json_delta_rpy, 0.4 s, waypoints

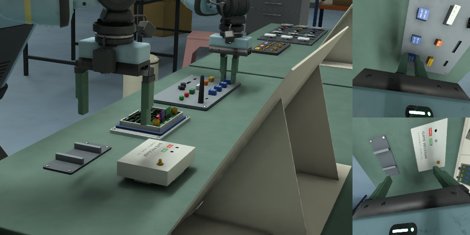R 610 -268 114, 1 0 -100, 100 5 1, 109. L 562 436 24, 1 0 -100, -100 -6 -1, 18. Base. Camera 1104 -1095 412, -39 87 -30, 90 43 5

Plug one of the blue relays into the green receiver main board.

{"right": {"position": {"x": 0.2, "y": 0.0, "z": -0.1}}, "left": {"position": {"x": -0.4, "y": -2.1, "z": 19.5}, "grip": 0.00}, "base": {"forward": -0.2, "left": 0.2, "turn_left": 0.0}}
